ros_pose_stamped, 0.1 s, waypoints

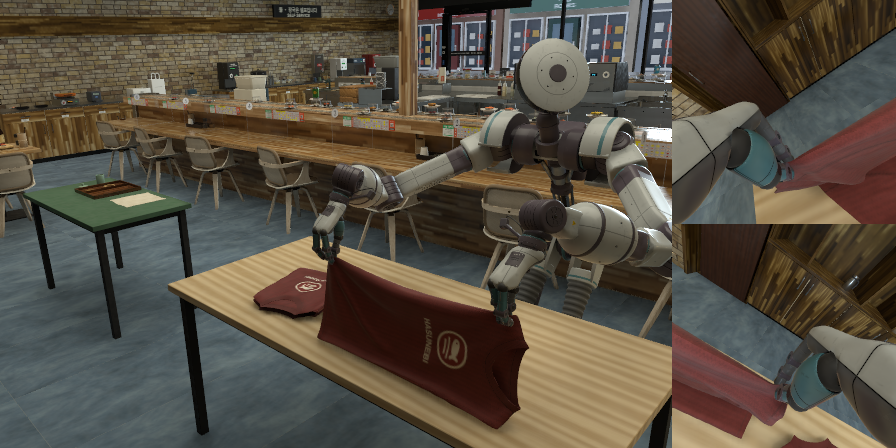R 893 -304 281, -4 0 -100, 100 -1 -4, 0, tips 23 49 153, 31 67 155, 4 58 153. L 897 297 280, -4 0 -100, -100 1 4, 0, tips 22 -44 154, 30 -64 155, 6 -65 154. Base. Camera 2020 899 909, -66 -69 -30, -71 70 -4
right_pose: {position: {x: 0.8930, y: -0.3037, z: 0.2812}, orientation: {x: -0.710, y: -0.704, z: 0.015, w: 0.015}}
right_gripper: {position: 0.0000}
right_thumb: {thumb_x: 0.0226, thumb_y: 0.0495, thumb_z: 0.1532}
right_index: {index_x: 0.0311, index_y: 0.0670, index_z: 0.1554}
right_middle: {middle_x: 0.0039, middle_y: 0.0583, middle_z: 0.1529}
left_pose: {position: {x: 0.8968, y: 0.2967, z: 0.2799}, orientation: {x: 0.702, y: -0.712, z: -0.014, w: 0.015}}
left_gripper: {position: 0.0000}
left_thumb: {thumb_x: 0.0220, thumb_y: -0.0444, thumb_z: 0.1544}
left_index: {index_x: 0.0305, index_y: -0.0636, index_z: 0.1552}
left_middle: {middle_x: 0.0061, middle_y: -0.0649, middle_z: 0.1544}
base: {forward: 0.0000, left: 0.0000, turn_left: 0.000}

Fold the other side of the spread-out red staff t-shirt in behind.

right_pose: {position: {x: 0.8935, y: -0.3035, z: 0.2802}, orientation: {x: -0.710, y: -0.704, z: 0.015, w: 0.015}}
right_thumb: {thumb_x: 0.0266, thumb_y: 0.0855, thumb_z: 0.1359}
right_index: {index_x: 0.0287, index_y: 0.0409, index_z: 0.1432}
right_middle: {middle_x: 0.0066, middle_y: 0.0494, middle_z: 0.1476}
left_pose: {position: {x: 0.8970, y: 0.2965, z: 0.2799}, orientation: {x: 0.702, y: -0.712, z: -0.014, w: 0.015}}
left_gripper: {position: 0.0003}
left_thumb: {thumb_x: 0.0264, thumb_y: -0.0861, thumb_z: 0.1354}
left_index: {index_x: 0.0277, index_y: -0.0358, index_z: 0.1423}
left_middle: {middle_x: 0.0068, middle_y: -0.0536, middle_z: 0.1484}
base: {forward: -0.0005, left: 0.0000, turn_left: 0.000}
